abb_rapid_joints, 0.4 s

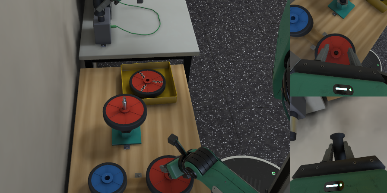R joints 96 34 -106 78 -110 38 -141, 835 -168 379, 68 25 -69, -34 94 1, 31. L joints -31 47 2 132 -133 55 -11, 382 307 142, 48 -36 -80, -60 -80 0, 57. Torso joints 763. Camera 266 918 1125, 22 -65 -73, -94 -33 0
T_ROB_R: MoveAbsJ [96.0,33.7,-105.5,78.4,-109.7,38.4,-141.3], vmax, fine, tool0;
T_ROB_R: g_MoveTo 30.8;
T_ROB_L: MoveAbsJ [-31.2,47.1,2.0,131.5,-133.1,54.5,-11.2], vmax, fine, tool0;
T_ROB_L: g_MoveTo 57.1;
Set_torso [762.6];

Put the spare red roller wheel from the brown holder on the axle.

T_ROB_R: g_MoveTo 0.3;
T_ROB_L: MoveAbsJ [-31.1,45.1,-1.1,126.3,-134.2,50.2,-14.9], vmax, fine, tool0;
